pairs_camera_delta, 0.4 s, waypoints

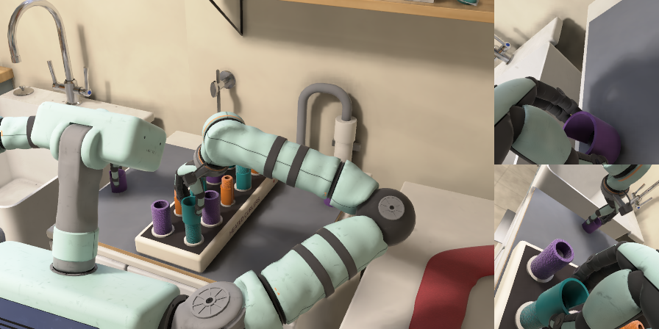R -108 78 1063, -1 88 48, -63 -38 68, 32, tips 13 17 104, 18 62 105, 3 61 105. L -317 28 1334, 1 86 51, 15 50 -85, 43, tips 13 -11 105, 17 -66 105, 4 -66 105. Base. Camera 1591, -1 -86 -50

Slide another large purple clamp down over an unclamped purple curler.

R: position x=+1 y=+36 z=+20 grip=-14 thumb thumb_x=+1 thumb_y=+9 thumb_z=-1 index index_x=-1 index_y=-6 index_z=-1 middle middle_x=+1 middle_y=-3 middle_z=-1 | L: position x=+0 y=-1 z=-1 grip=-20 thumb thumb_x=+2 thumb_y=-35 thumb_z=-10 index index_x=+0 index_y=+23 index_z=-6 middle middle_x=+0 middle_y=+11 middle_z=-3 | base forward=+0 left=+0 turn_left=+0.0
